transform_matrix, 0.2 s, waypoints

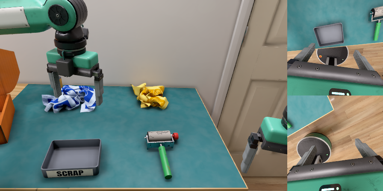R 442 -442 177, 0 0 -100, 0 -100 0, 110. L 499 43 238, 0 0 -100, 0 -100 0, 110. Camera 90 -229 524, 84 19 -51, 25 -97 5
right matrix: 1.000 0.001 -0.001 0.442 0.001 -1.000 0.000 -0.442 -0.001 0.000 -1.000 0.177; gripper: 0.110
left matrix: 1.000 0.000 -0.001 0.499 0.000 -1.000 0.001 0.043 -0.001 -0.001 -1.000 0.238; gripper: 0.110

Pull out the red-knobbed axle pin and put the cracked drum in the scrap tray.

right gripper: 0.070
left gripper: 0.070
